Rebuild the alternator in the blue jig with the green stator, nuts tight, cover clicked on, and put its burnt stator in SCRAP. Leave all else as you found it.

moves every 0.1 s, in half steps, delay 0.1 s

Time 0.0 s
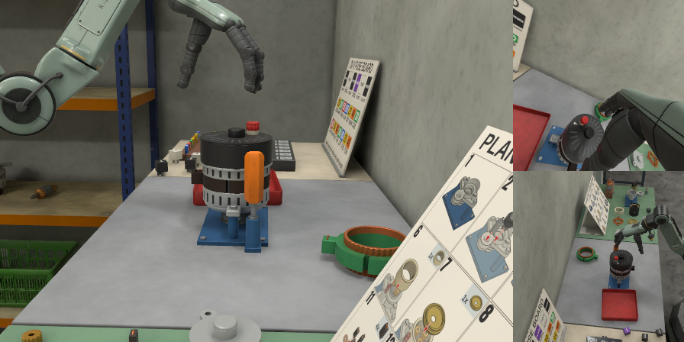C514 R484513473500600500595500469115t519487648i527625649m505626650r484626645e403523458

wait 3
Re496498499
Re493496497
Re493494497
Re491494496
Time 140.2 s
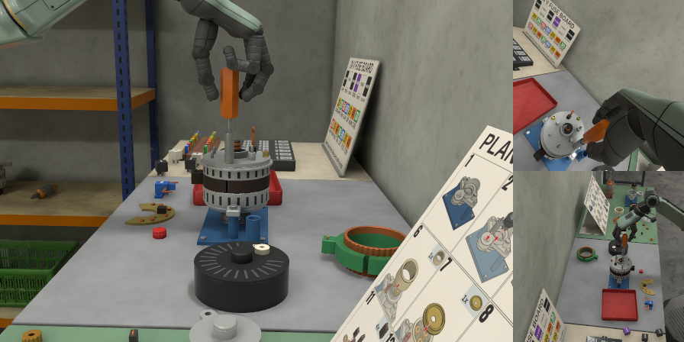C514 R489515454499600500598501518035t520529648i530583650m508583649r487549579e384494445

R500500502498570500500
R500500502498572500500
R500502500498572500500
R500502500500574500500
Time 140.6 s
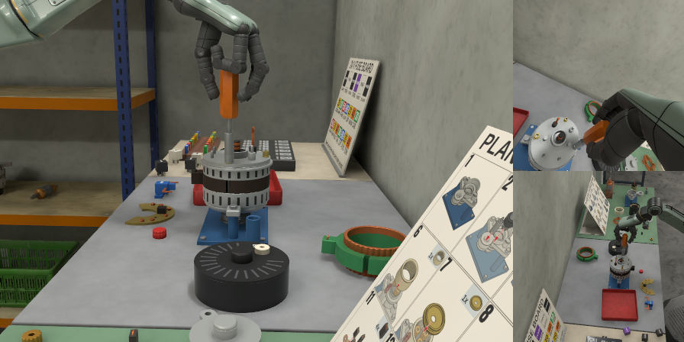C514 R489516454500600500593500464035t520529648i530583650m508583649r487549579e382495449

R502500502500578500500i500499500
R502500502498580502500t500503500i500495500m501496500
R500498500498580502500t500507500i500492500m501493500
R500498500500556502500t500510500i500495500m500490500
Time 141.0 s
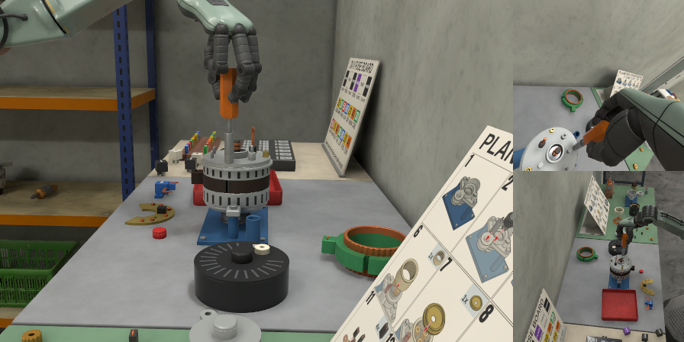C514 R489516454501600500557500418031t520531648i531580650m508581650r487549579e389492455

R500498502500522502500t500505500i500495500m500496500
R500500500500478502500t500498500i500499500
R500500500500440502500t500504499i500495499m500499499r500500499
R498500500500422502500t501512497i499493498m499495498r500500497
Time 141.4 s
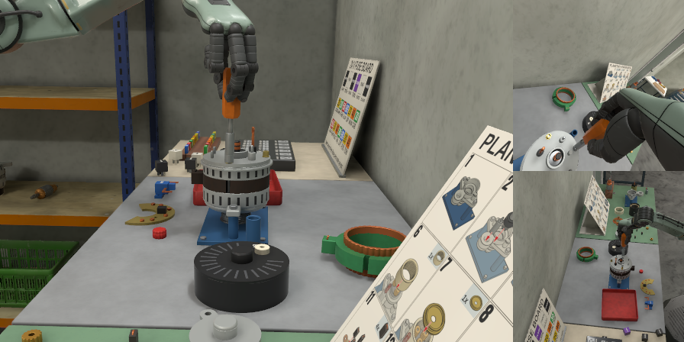C514 R490515454500600500554500416023t520534649i531576650m508575650r487549579e394490457

R498500500500418500500t502518495i499491497m499493497r500500496
R498500498500420498500
R500500498500424498500t501517495i498490497m500493498r500500497
R500500500500426500500r500500497
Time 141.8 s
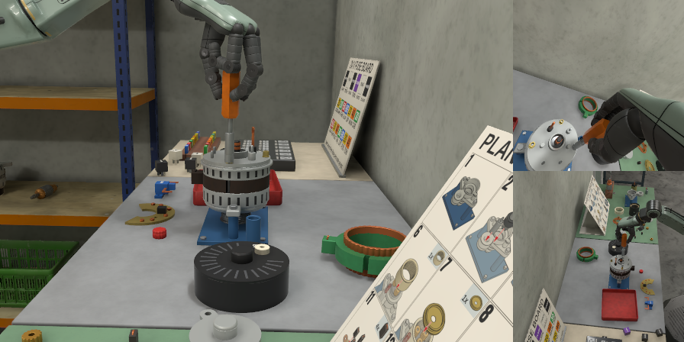C514 R489515454500600500592500461019t520537648i531576650m508573649r487549575e384494451

R500498500500426500500r500500497
R500500500502426498500r500501497
R500500500502428498500
R500500500500426500500r500501497
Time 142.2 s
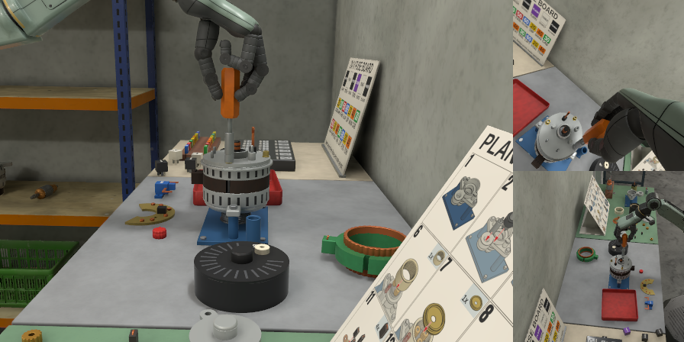C514 R489515454500600500599500515019t520536648i530576650m508573649r487549571e382495447

R500500500500424500500
R500500498502422500500t501515496m500495498r500501498
R500500498502420502500t500507498i500496499m500498499r500501500
R500500500500416502500t500499500i500501500m499500500r500500502
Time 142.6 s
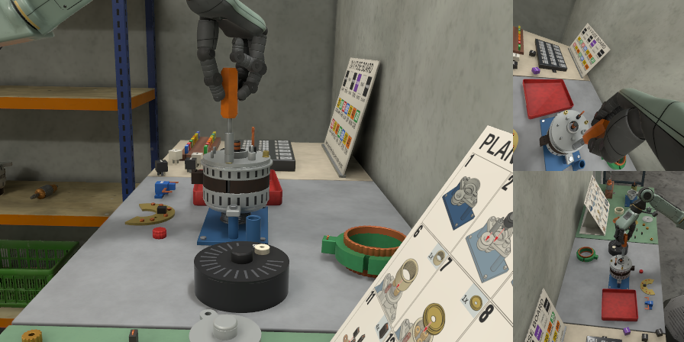C514 R489515454500600500574500567019t520536648i530576650m508573649r487551569e390492442

R500500500500416500500m500501500r500499502
R500500500502416500500
R500500500502440502500t500499500i500501500m501501500
Rt500498500i500502500m500502500
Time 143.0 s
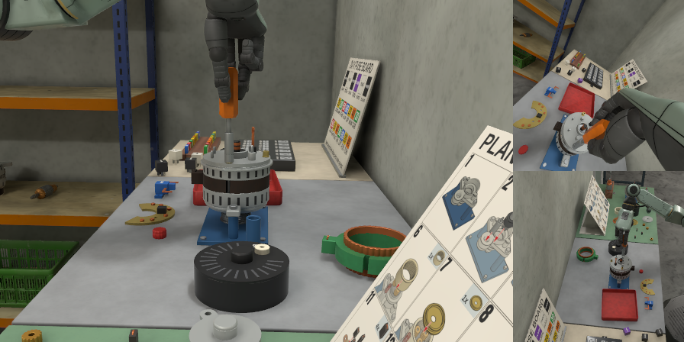C514 R489515454501600500522500597022t520534648i531577650m508574649r487550571e405485438

R500500500500518502500t500494500i500506500m500508500r500500501
R498498500500556500500t500495500m500509501r500499505
R498498500500576500500t500498500r500499506
R498500500500582500500m500502500r500499506
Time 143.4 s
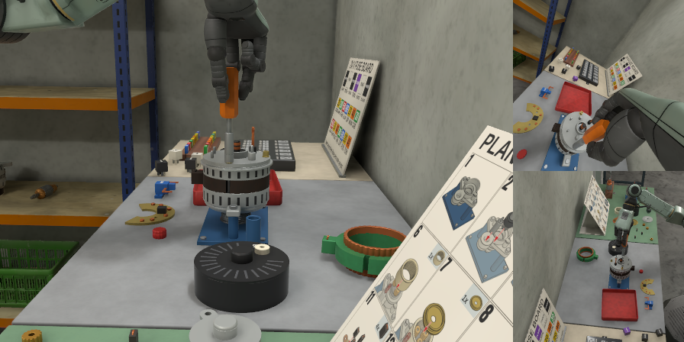C514 R489515454500600500543500590034t520529648i531583650m508582650r487549574e403486438

R500500502500584498500r500500504
R500500502498582498500
R500500502498578500500
R500500500500574500500r500500501
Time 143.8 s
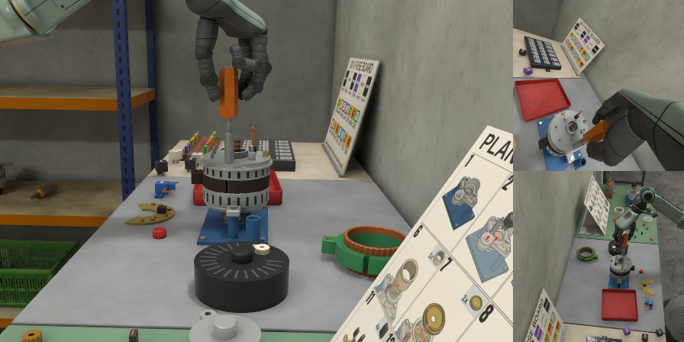C514 R489515454499600500588501548034t520530648i531583650m508583649r487549579e389493442

R500500500500572498500
R500500500498572498500
R500500502498574500500
R502498502498574500500
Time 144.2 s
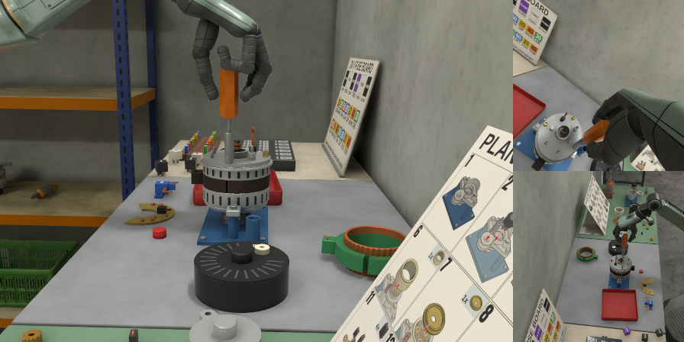C514 R489515454500600501600500494034t520530648i531583650m508583649r487549580e382495447

R500500502498572500500
R500500500498574500500
R502500500500578502500t500499500i500499499
R502500502500580502500t500503500i500495499m500497500
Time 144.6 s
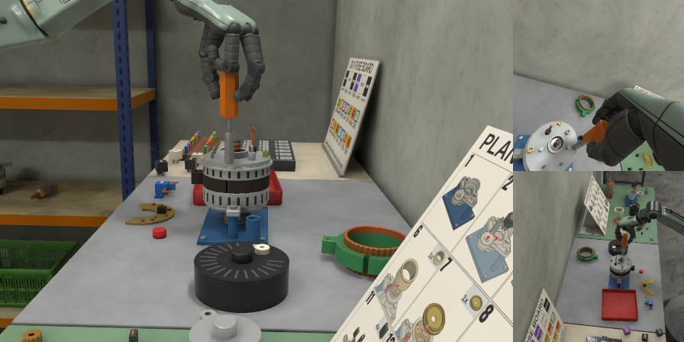C514 R489515454501600501581500441034t520530648i531583650m508583649r487549580e384494452

R502500502498582502500t500507500i500492500m500493500
R500500502498562502500t500510500i500491500m500491500
R500498500498530502500t500502500i500501500m500499500
R498500500500486502500t501507498i499498499m500499499r500500497
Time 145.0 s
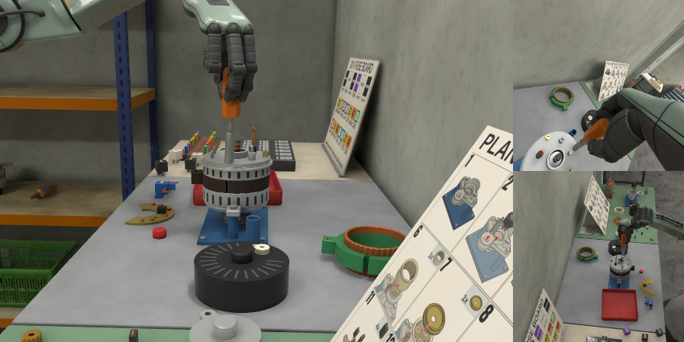C514 R490515454501600500542500409023t519534649i531577650m508576650r487549580e395490458

R500500500500446500500t502514496i499495498m500497498r500500496
R498500498500424500500t502514496i499492498m500495498
R498498500500418500500t502515496i499489497m500493498r500500497
R500498500500420500500r500500497
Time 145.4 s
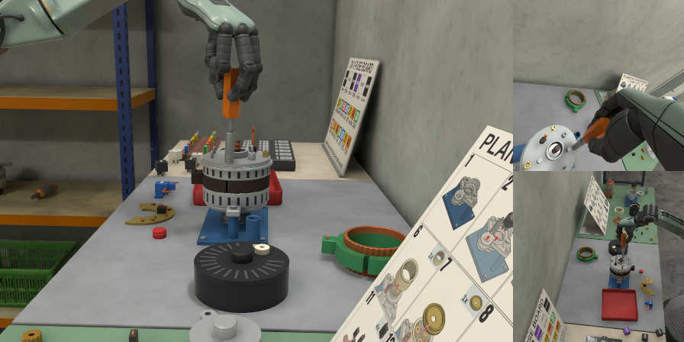C514 R489515454500600500575500434021t520537648i531579650m508576649r487549576e389492454

R500498500500424498500r500500497
R500498500502426498500t501515496r500501497
R500500500502426500500r500501497
R500500500500426500500
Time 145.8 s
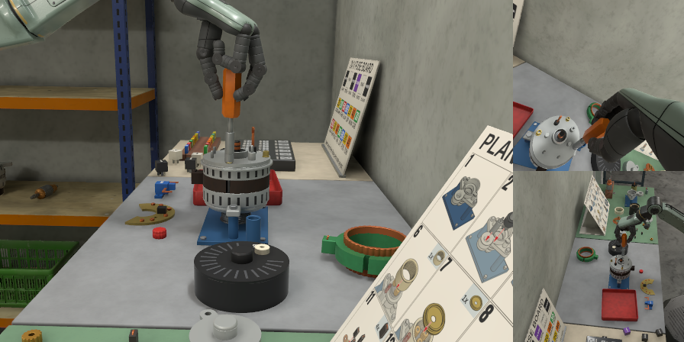C514 R489515454499600500599501485020t520537648i531578650m508575649r487549572e382495449

R500498500500428498500r500501497
R500498498502428498500
R500500498502426500500
R500500500500422500500r500501499
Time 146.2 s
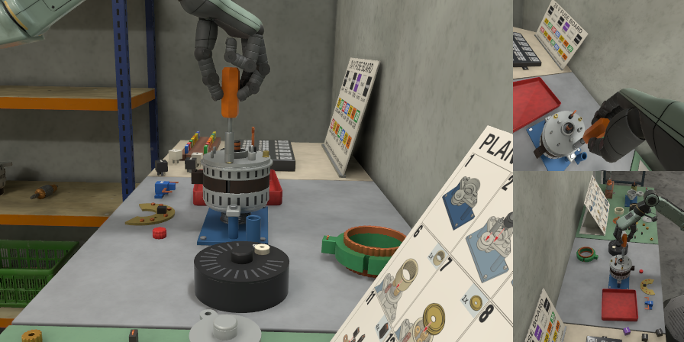C514 R489515454500600500592500539020t520537648i531578650m508575649r487551568e384494445

R502500500500418500500
R502498500502416502500
R500500498502416502500t500508498i499495499m500497499
R500500498500416500500t500501500i500499500m500499500
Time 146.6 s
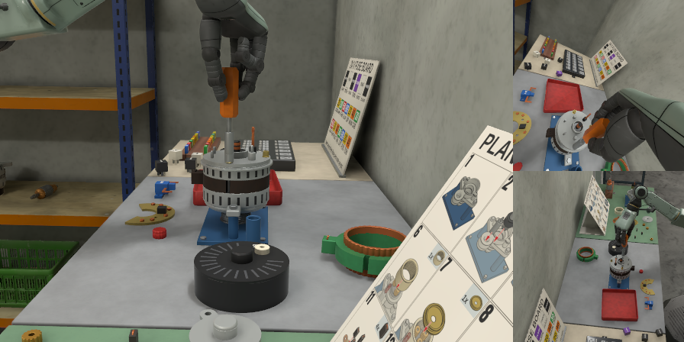C514 R489515454500600500552500585021t520537648i531578650m508575649r487551568e397489440

R500498500500436500500t500499500i500501500m500501500
R500498502502470502500
Rt500500499i500501500m500502500
Rt500499500i500501500
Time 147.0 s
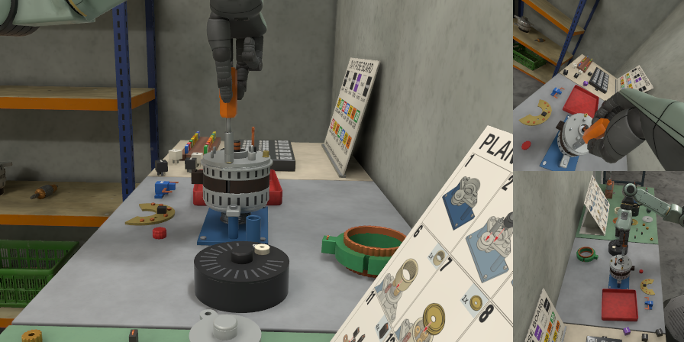C514 R489515454500600500517500598024t520535648i531579650m508576649r487551568e408483437

R500500500500500500500t500496500i500505500m500505500
Ri500504500m500504500
Rt500497500i500502500m500503500r500498504
Rt500498500m500502500r500498506
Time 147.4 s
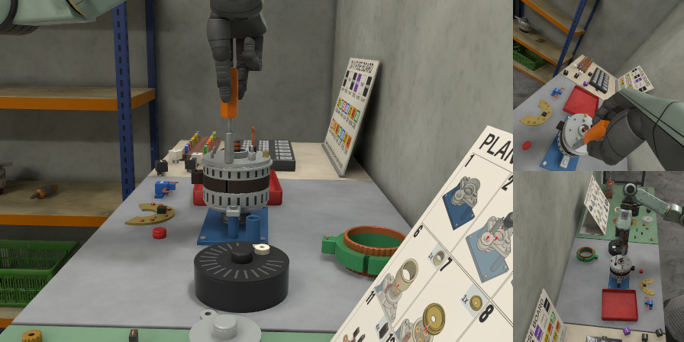C514 R489515454500600500517500598032t520531648i531583650m508581649r487551568e408483437

Rr500499506
Rr500499507
hold
Rr500499504
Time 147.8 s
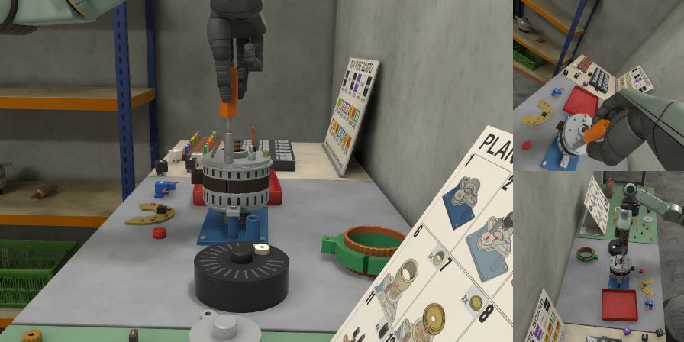C514 R489515454500600500517500598034t520530648i531583650m508582649r487549577e408483437

hold
hold
hold
Ri499500500
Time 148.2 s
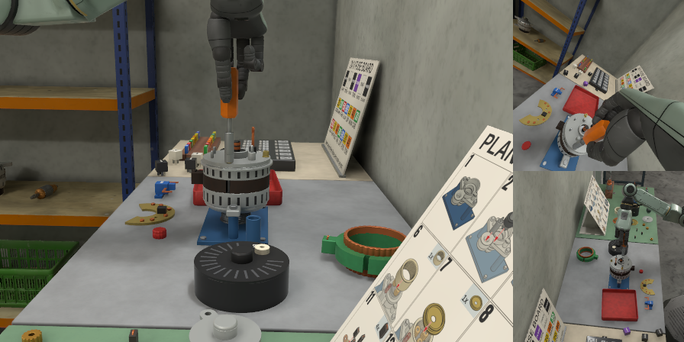C514 R489515454500600500517500598034t520530648i531583650m508582649r487548579e408483437

hold
hold
hold
R500500500500506500500
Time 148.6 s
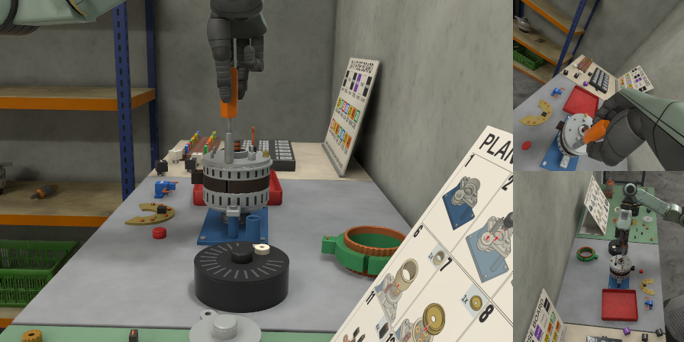C514 R489515454500600500517500598034t520530648i530583650m508582649r487548579e408483437

R500500500500534500500
R498500500500562500500
R496500499500578500500
R498498502500582500500
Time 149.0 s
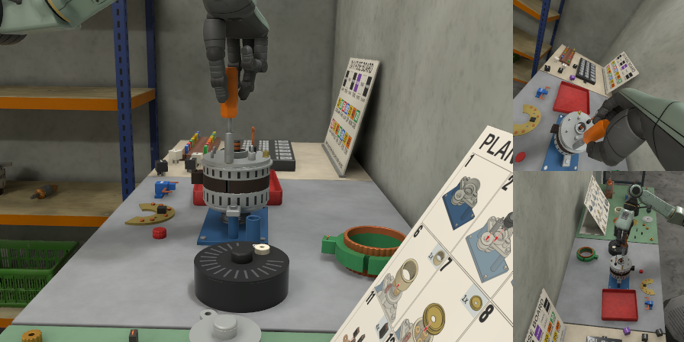C514 R490515454500600500548500588034t520530648i530583650m508582649r487548579e402487438

R500500502498582500500
R500502500498580500500
R500500500500576498500
R500500500500574498500
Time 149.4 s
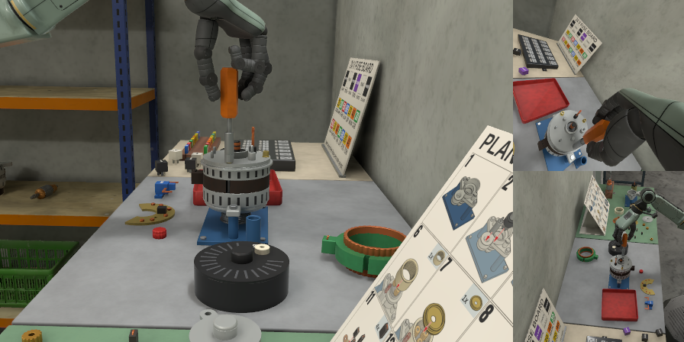C514 R489515454499600500590500544034t520530648i530583650m508582649r487548579e388493443

R500500502498572500500
R500500502498572500500
R500500502498572500500
R500502500498572500500
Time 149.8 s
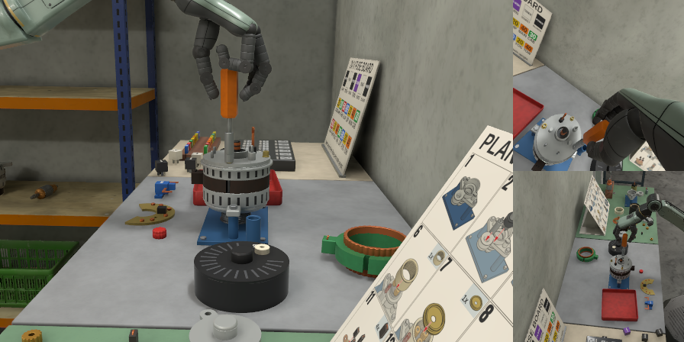C514 R489515454500600501599500490034t520530648i530583650m508582649r487548579e382495447

R500502500498574500500
R502500502500576502500
R502498502500578502500i500499500
R500500500498580502500t500504500i500495500m500496500
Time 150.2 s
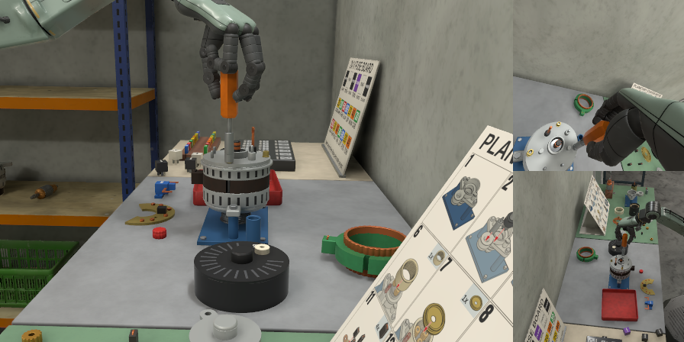C514 R489515454500600501578500438034t520530648i530583650m508582649r487548579e385494452

R500500500498578502500t500507500i500492500m500493500
R500500502498552502500t500509500i500495500m500491500
R500500502t500503500m500496500
R500500500500474502500t500501499i500498499m500501500
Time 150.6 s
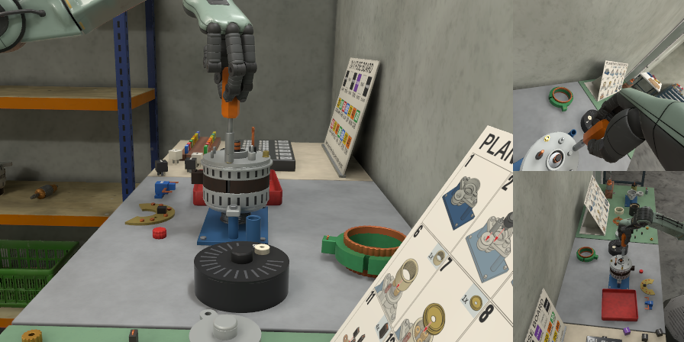C514 R489515454501600500542500409023t519535649i531578650m508576650r487548579e395490458

R500500500500436502500t501507498i500494499m500498499r500500498
R498502498500420500500t501513497i499493498m500495498r500500496
R498500498500420500500t501516496i499492498m500493498
R498500500500422500500t502517495i499491497m499493497r500500496
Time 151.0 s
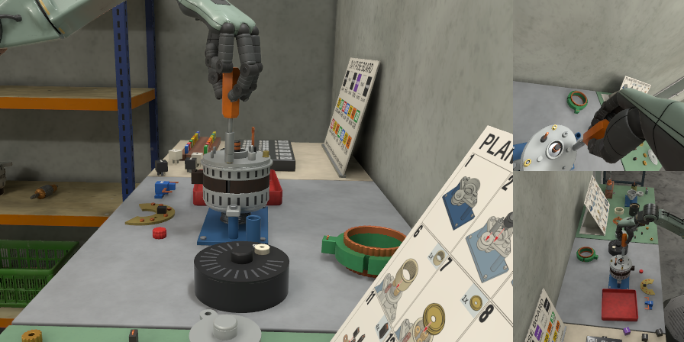C514 R489515454500600500578500437022t519535648i531577650m508575649r487548576e388493454

R500500500502424500500r500500497
R500500500502426498500r500500497
R500500500500426498500r500501497
R500500500500426500500
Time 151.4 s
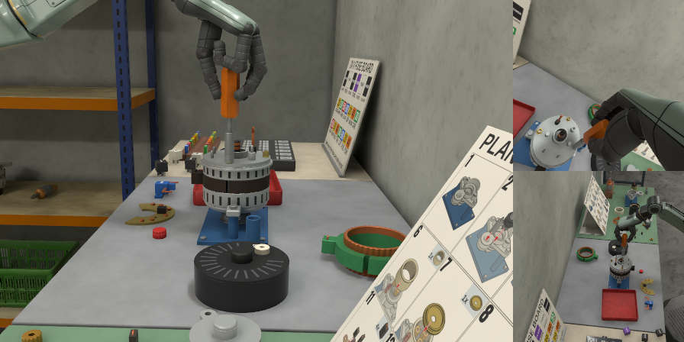C514 R489515454500600500599500489021t520536648i531576650m507575649r487548572e382495449

R500500500502426500500i498491498r500501497
R500500500502426500500
R500500498500424500500r500501498
R500500498500422500500t501513496i499492498m500495498
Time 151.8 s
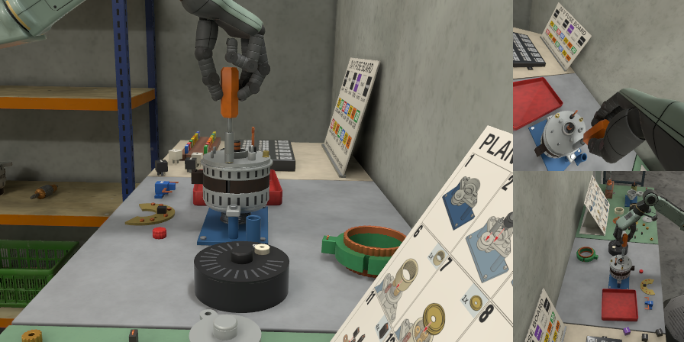C514 R489515454500600499590500543021t520536648i531577650m507575649r487550569e385494444

R500500500502418500500t500506499i499497499m500498499
R500500500502416502500t500499500i500501500m500501500r500499501
R500500498500416502500
R500500498500418500500i500501500m500501500
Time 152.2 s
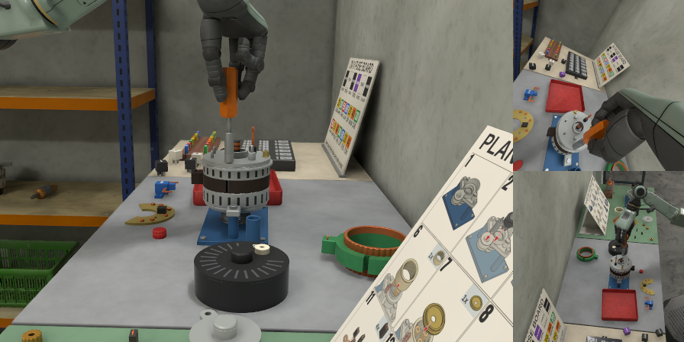C514 R489515454500600500548500588024t519534648i531578650m507576649r487550569e398489439

R500500500502444500500t500500499i500501500m500501500
Rt500498500i500502500m500502500
R498500500500522502500t500495500i500504500m500505500
R498498500500560502500t500496500
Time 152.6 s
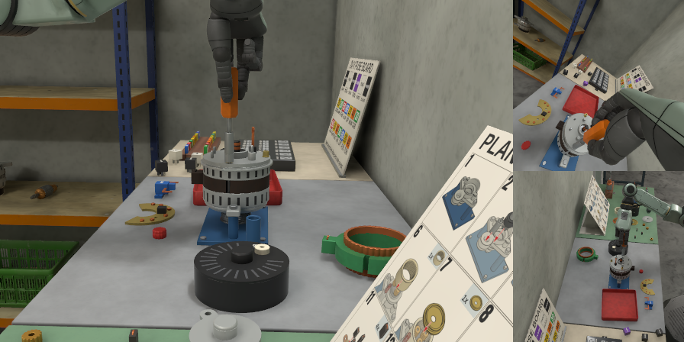C514 R490515454500600500520500598027t520533648i531580650m507578649r487549569e408483437

R498498500500578500500t500498500r500500503
R500500502500582498500r500499507
R500500502500582500500m501501501r500499507
R500500502500582500500r500500506
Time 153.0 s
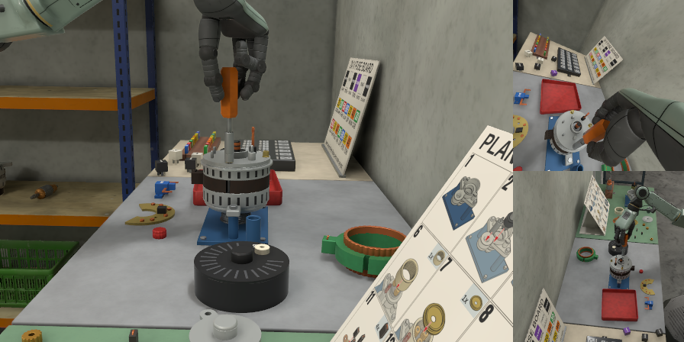C514 R489515454500600500570500571033t519530648i531583650m508582649r487548574e395490440

R500500500498578498500t500500501
R500500500498574498500r500500502
R500500502498572500500
R500500502498572500500r500500501
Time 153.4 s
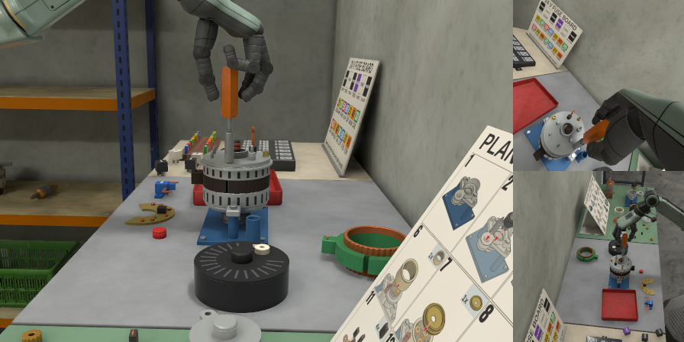C514 R489515454500600501598500520034t519530649i531583650m508583650r487548579e384494445

R500500500498572500500
R502500500498572500500
R502500502500574500500
R500500502500576500500
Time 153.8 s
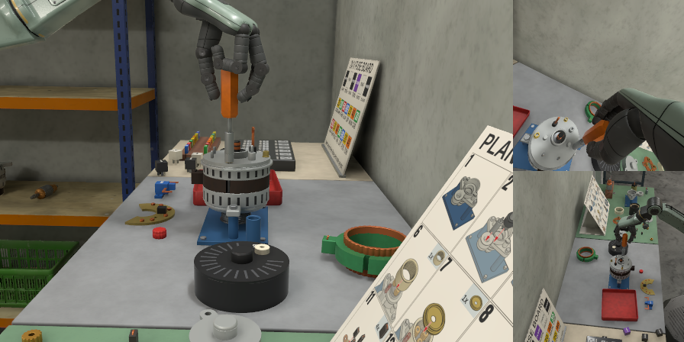C514 R489515454500600501594500466034t519530649i531583650m508583650r487549580e382495449

R500500500498576500500t500502500i500498500m500499500
R500500500498580502500t500506500i500495500m500495500
R502498502500582502500t500506500i500494500m500494500
R502498502498560502500t500506500i500494500m500494500
